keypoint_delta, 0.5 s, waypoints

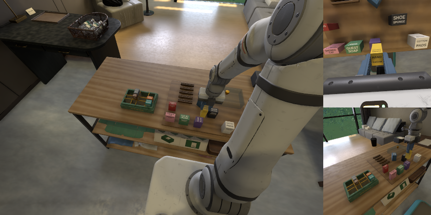R 229 585 408, 1 100 0, 98 -1 -21, 26. Base. Camera 770, 0 82 57, 100 0 0

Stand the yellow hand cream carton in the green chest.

R322474563502500497493500500 B500500500
